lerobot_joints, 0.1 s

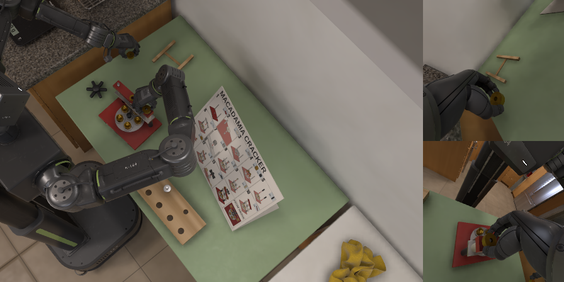R joints 98 28 -111 91 135 -76 -100, 429 -62 169, 0 0 -100, -86 51 0, 22, tips 13 19 105, 20 54 105, 5 53 105, -9 36 47, -18 35 43. L joints 88 51 -114 105 46 -41 62, 547 187 82, 0 0 -100, -96 29 0, 22, tips 12 -21 104, 20 -55 105, 5 -55 105, -8 -34 50, -18 -34 45. Torso joints 740. Base. Camera 155 -612 1550, 25 21 -94, 74 -67 4
{"right_j1.pos": 97.6, "right_j2.pos": 28.2, "right_j3.pos": -110.5, "right_j4.pos": 90.7, "right_j5.pos": 135.3, "right_j6.pos": -76.0, "right_j7.pos": -100.0, "right_grip.pos": 27, "right_thumb_x.pos": 12.6, "right_thumb_y.pos": 19.2, "right_thumb_z.pos": 104.6, "right_index_x.pos": 20.2, "right_index_y.pos": 53.9, "right_index_z.pos": 105.5, "right_middle_x.pos": 5.3, "right_middle_y.pos": 53.4, "right_middle_z.pos": 105.1, "right_ring_x.pos": -8.7, "right_ring_y.pos": 36.1, "right_ring_z.pos": 47.0, "right_little_x.pos": -18.5, "right_little_y.pos": 35.5, "right_little_z.pos": 42.6, "left_j1.pos": 88.2, "left_j2.pos": 50.8, "left_j3.pos": -113.8, "left_j4.pos": 105.4, "left_j5.pos": 45.9, "left_j6.pos": -41.5, "left_j7.pos": 61.7, "left_grip.pos": 27, "left_thumb_x.pos": 12.5, "left_thumb_y.pos": -20.6, "left_thumb_z.pos": 104.2, "left_index_x.pos": 20.1, "left_index_y.pos": -55.4, "left_index_z.pos": 105.1, "left_middle_x.pos": 5.0, "left_middle_y.pos": -54.7, "left_middle_z.pos": 104.9, "left_ring_x.pos": -8.1, "left_ring_y.pos": -33.6, "left_ring_z.pos": 49.6, "left_little_x.pos": -17.8, "left_little_y.pos": -33.6, "left_little_z.pos": 44.8, "t1.pos": 740.2, "forward.pos": 0.0, "left.pos": 0.0, "turn_left.pos": 0.0}

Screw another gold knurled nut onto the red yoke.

{"right_j1.pos": 98.3, "right_j2.pos": 28.1, "right_j3.pos": -111.5, "right_j4.pos": 90.9, "right_j5.pos": 135.9, "right_j6.pos": -75.5, "right_j7.pos": -100.5, "right_grip.pos": 9, "right_thumb_x.pos": 14.7, "right_thumb_y.pos": 36.1, "right_thumb_z.pos": 100.6, "right_index_x.pos": 18.8, "right_index_y.pos": 45.2, "right_index_z.pos": 102.8, "right_middle_x.pos": 5.2, "right_middle_y.pos": 47.2, "right_middle_z.pos": 102.5, "right_ring_x.pos": -8.8, "right_ring_y.pos": 36.2, "right_ring_z.pos": 46.5, "right_little_x.pos": -18.0, "right_little_y.pos": 35.0, "right_little_z.pos": 42.6, "left_j1.pos": 91.8, "left_j2.pos": 48.0, "left_j3.pos": -109.6, "left_j4.pos": 116.7, "left_j5.pos": 44.0, "left_j6.pos": -61.4, "left_j7.pos": 80.1, "left_grip.pos": 9, "left_thumb_x.pos": 13.7, "left_thumb_y.pos": -34.6, "left_thumb_z.pos": 101.1, "left_index_x.pos": 19.0, "left_index_y.pos": -47.6, "left_index_z.pos": 103.1, "left_middle_x.pos": 4.9, "left_middle_y.pos": -49.3, "left_middle_z.pos": 102.9, "left_ring_x.pos": -8.2, "left_ring_y.pos": -34.1, "left_ring_z.pos": 48.3, "left_little_x.pos": -17.7, "left_little_y.pos": -34.1, "left_little_z.pos": 43.7, "t1.pos": 740.5, "forward.pos": 0.1, "left.pos": 0.0, "turn_left.pos": 0.0}
